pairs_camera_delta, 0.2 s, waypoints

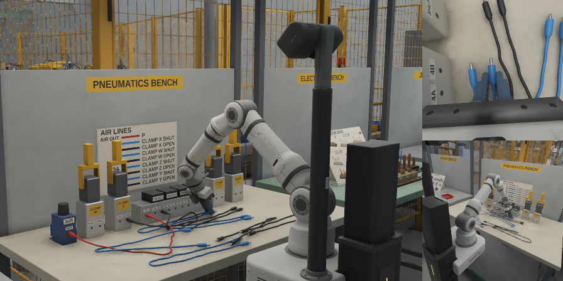R -8 291 2210, 38 81 44, 65 10 -75, 12. Base. Camera 633, 0 -99 -15

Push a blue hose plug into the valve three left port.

position x=-5 y=-40 z=-11 rotation rx=+0.0 ry=-4.9 rz=-0.7 grip=-12 | base forward=+0 left=+0 turn_left=+0.0
